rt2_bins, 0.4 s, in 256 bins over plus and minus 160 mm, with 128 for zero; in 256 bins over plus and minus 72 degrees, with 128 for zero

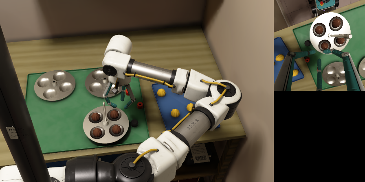R 514 -193 93, 0 0 -100, 70 71 0, 34, tips 0 -23 200, 21 12 200, -20 12 200. Base. Camera -328 -182 1164, 64 -6 -76, -8 -100 1

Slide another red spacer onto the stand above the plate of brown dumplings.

0 152 83 106 128 128 128 211 128 128 128 127 127 128 128 128 128 128 128 128
